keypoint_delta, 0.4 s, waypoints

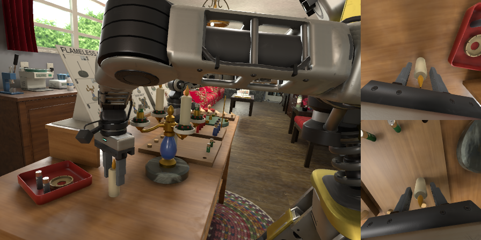R -7 269 833, 1 100 0, -37 0 -93, 47. L -154 287 502, 0 100 0, -75 0 66, 46. Base. Camera 340, 2 24 97, 100 -7 0

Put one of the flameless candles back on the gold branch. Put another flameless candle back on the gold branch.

R500500500485500463515500537 L500500500530501474470501526 B500500500
